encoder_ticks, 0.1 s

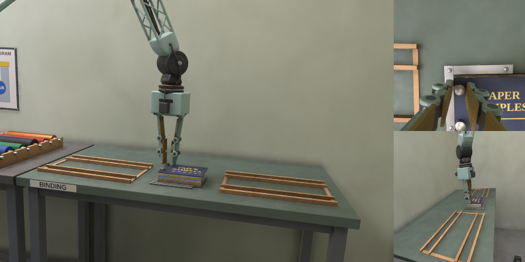R joints 37 40 111 0 29 -36, 608 -428 69, 0 0 -100, 0 -100 0, 25. Torso joints 164. Base. Camera -426 -898 369, 93 33 -17, 34 -94 5
2464,2507,3310,2047,2378,1634,25,164,0,0,2048

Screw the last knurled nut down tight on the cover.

2463,2507,3310,2045,2377,1404,25,164,0,0,2048
